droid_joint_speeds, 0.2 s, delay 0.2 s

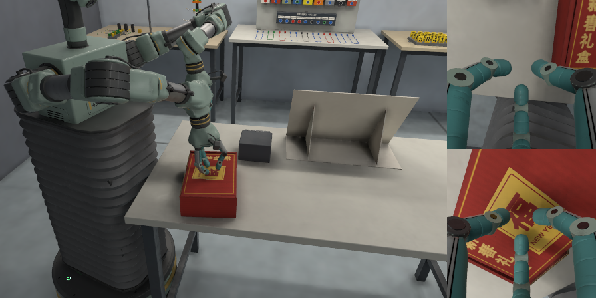R joints 108 12 -116 100 -104 71 42, 501 3 878, 16 7 -98, -90 -40 -17, 30, tips 0 -23 147, 20 12 147, -20 12 147. L joints 118 42 -104 134 -112 100 22, 383 182 972, 16 7 -99, 80 -59 9, 28, tips 0 22 147, 19 -11 146, -19 -11 147. Torso joints 295. Base. Camera 928 -796 1469, -37 78 -50, 90 44 1

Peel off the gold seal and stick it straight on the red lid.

[0.02, 0.08, -0.01, 0.26, -0.11, -0.02, 0.22, 0.79, 0.000, 0.000, 0.000, 0.000, 0.000, 0.000, 0.000, 0.000, 0.000, 0.00, 0.00, 0.00, 0.00, 0.00, 0.00, 0.00, 0.80, 0.000, 0.000, 0.000, 0.000, 0.000, 0.000, 0.000, 0.000, 0.000, 0.000, 0.000, 0.000, 0.00]
